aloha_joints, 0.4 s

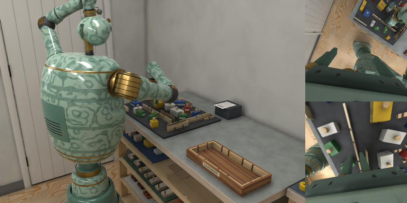R joints 73 4 -63 74 109 -135 37, 517 -5 95, 0 -1 -100, 96 -29 0, 22. L joints 169 51 -106 109 -94 142 -173, 287 240 485, 10 0 -100, 0 -100 0, 110. Torso joints 334. Base. Camera -697 -1019 680, 72 61 -34, 64 -76 -1
[2.947, 0.882, -1.851, 1.909, -1.633, 2.475, -3.013, 1.00, 1.280, 0.063, -1.096, 1.292, 1.905, -2.354, 0.653, 0.20, 0.334, 0.000, 0.000, 0.000]

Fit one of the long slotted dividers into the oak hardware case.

[2.947, 0.882, -1.851, 1.909, -1.633, 2.475, -3.013, 1.00, 1.238, 0.050, -1.091, 1.266, 1.825, -2.307, 0.606, 0.20, 0.334, 0.000, 0.000, 0.000]
